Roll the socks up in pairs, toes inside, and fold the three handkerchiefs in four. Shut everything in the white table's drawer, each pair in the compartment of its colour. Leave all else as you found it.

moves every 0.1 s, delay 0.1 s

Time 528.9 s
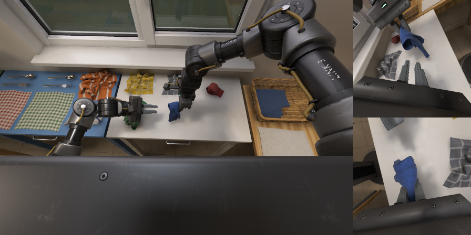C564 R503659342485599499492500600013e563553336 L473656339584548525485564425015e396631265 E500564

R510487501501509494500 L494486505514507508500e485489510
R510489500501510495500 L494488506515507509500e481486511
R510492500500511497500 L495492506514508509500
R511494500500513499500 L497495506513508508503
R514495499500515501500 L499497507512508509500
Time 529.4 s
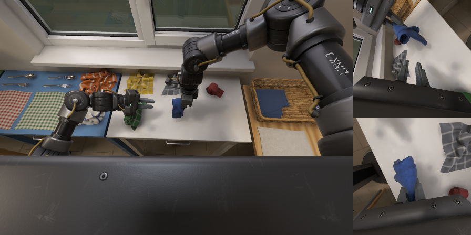C564 R509652343495600502511499599013e563548336 L469648342579555528463579450019e389625270 E500564

R517496498501517504500 L499497508511508510500
R519496497501518505500 L499498508510507509500
R521497497500518506500 L498498510511507509503
R523496496500518506500 L498499511511508509500
R525497496500518505500 L498499511511508510500
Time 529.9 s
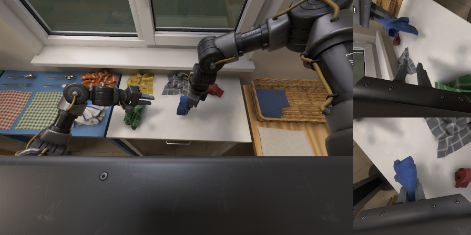C564 R517649342489599505541500591013e577548335 L468647347573561530445579474025e388622277 E500564

R526498496500518505500 L499499511510508510500
R527498495501518505500 L499499512510508510503
R528498495501518505500e538502487 L499499513511507509500
R527498495501518506500e537501485 L499499512511507509500
R526498495500518506500 L499499511511508510500
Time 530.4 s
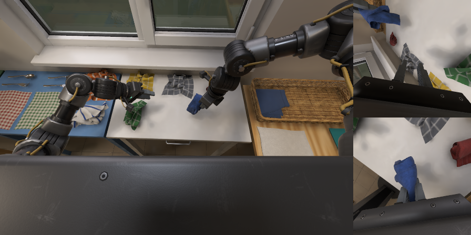C564 R531648339482598511568504573013e597550329 L467646353566567532429570498028e388619284 E500564

R526499496500518505500 L499500511510508510500
R525500496499517506500 L499501511509508509500
R524500496498516507500 L500502510507508509500
R524500495498517508500 L500503510506509509500
R525500495498517509500 L501504510506509509500e501488515
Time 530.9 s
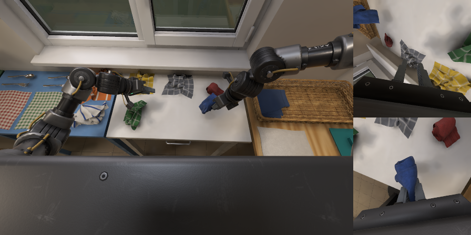C564 R545647337476596517587514548013e617552319 L467647359559573535420556521028e390616290 E500564

R525501494497516509500 L501505510506509509500e498486516
R525501495497516509500 L501506510505508509500e501488515
R525501495497517508500 L501507510505508508500
R524501495498517508500 L502508510506509508500
R524502494498516509500 L503509510506509509500
